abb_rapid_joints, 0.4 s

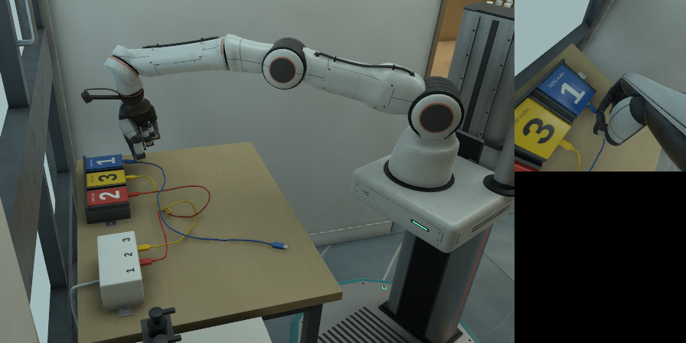R joints 51 73 30 -41 93 31, 526 -588 35, 2 46 -89, -31 -84 -44, 0, tips 23 59 155, 26 74 157, 10 63 94, -14 59 83, -31 58 76. Torso joints 526. Base. Camera 1055 572 773, -55 -66 -52, -78 62 4
MoveAbsJ [50.7,73.1,29.6,-40.8,92.8,30.7], vmax, fine, tool0;
g_MoveTo 0.0;
Set_thumb [23.3,58.6,155.1];
Set_index [26.4,74.2,157.4];
Set_middle [9.5,63.0,93.6];
Set_ring [-14.2,59.1,83.2];
Set_little [-30.8,57.5,75.7];
Set_torso [526.0];
Set_base [0.0,0.0,0.0];

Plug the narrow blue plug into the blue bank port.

MoveAbsJ [50.5,76.3,23.0,-43.3,98.2,26.5], vmax, fine, tool0;
Set_thumb [25.2,64.2,152.2];
Set_index [27.4,69.3,154.5];
Set_middle [9.0,62.2,97.9];
Set_ring [-14.1,58.0,86.9];
Set_little [-29.5,56.5,78.6];
Set_base [0.0,-0.1,0.0];
